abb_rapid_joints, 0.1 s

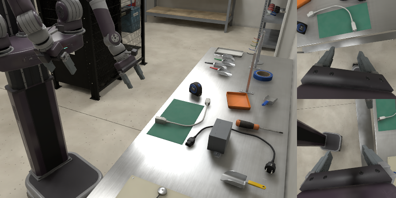R joints -4 21 0 129 41 39 40, 358 -75 1159, -6 41 -91, 95 32 8, 94. L joints 2 -8 92 69 74 -9 96, 457 238 1015, 47 17 -87, -4 -98 -21, 72. Torso joints 874. Base. Camera 1249 -578 1600, -56 65 -51, 75 66 0
T_ROB_R: MoveAbsJ [-4.0,20.9,0.4,129.0,41.1,39.2,40.2], vmax, fine, tool0;
T_ROB_R: g_MoveTo 94.0;
T_ROB_L: MoveAbsJ [2.2,-8.2,92.4,69.3,73.9,-9.0,96.1], vmax, fine, tool0;
T_ROB_L: g_MoveTo 72.0;
Set_torso [874.0];
Set_base [0.0,0.0,0.0];

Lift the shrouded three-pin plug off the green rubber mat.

T_ROB_R: MoveAbsJ [-4.0,20.8,-0.3,129.2,40.6,39.7,40.7], vmax, fine, tool0;
T_ROB_L: MoveAbsJ [-0.4,-3.2,93.4,64.3,61.9,-13.3,115.2], vmax, fine, tool0;
T_ROB_L: g_MoveTo 72.6;
Set_torso [870.8];
